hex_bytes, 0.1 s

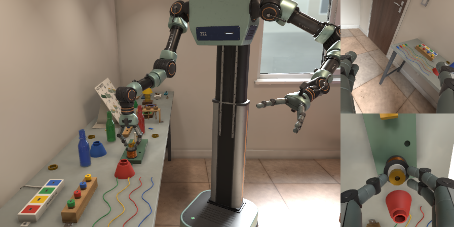R -194 488 1174, 4 100 0, 99 -4 -11, 32, tips 0 -25 145, 12 24 147, -12 24 146. L 367 277 887, -79 29 -54, -61 -32 73, 126, tips 0 75 145, 12 -74 147, -12 -74 147. Base. Camera 577, -1 28 96, 100 2 0

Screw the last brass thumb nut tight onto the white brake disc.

8008008007FF81A546BFD800800800800800800800800800800800800800800800000800800800800800800800800800800800800
